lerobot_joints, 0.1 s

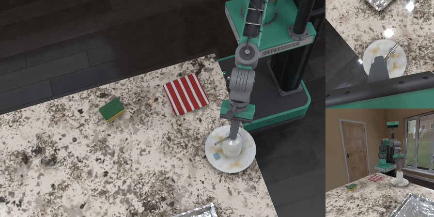R joints -61 25 12 64 0 58 0, 381 568 181, 18 31 -93, 87 -49 0, 0. Torso joints 540. Camera 637 1109 1685, -2 -43 -90, -96 26 -10
{"j1.pos": -60.6, "j2.pos": 24.9, "j3.pos": 12.3, "j4.pos": 63.7, "j5.pos": 0.1, "j6.pos": 58.0, "j7.pos": -0.2, "grip.pos": 0, "t1.pos": 540.1}

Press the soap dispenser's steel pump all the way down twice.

{"j1.pos": -60.6, "j2.pos": 26.0, "j3.pos": 11.1, "j4.pos": 61.8, "j5.pos": 0.0, "j6.pos": 61.1, "j7.pos": -0.1, "grip.pos": 1, "t1.pos": 539.4}
